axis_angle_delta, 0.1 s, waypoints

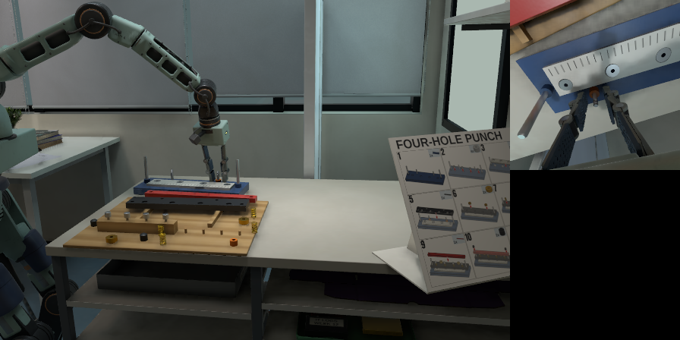R 661 132 54, 9 25 -96, -94 35 0, 31. Base. Camera 684 -1317 439, 6 97 -25, 100 -7 -2

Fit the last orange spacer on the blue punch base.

position: -0.1 -0.5 1.6; rotation: -0.43 0.31 0.85 0.7
base: 0.0 0.0 0.0
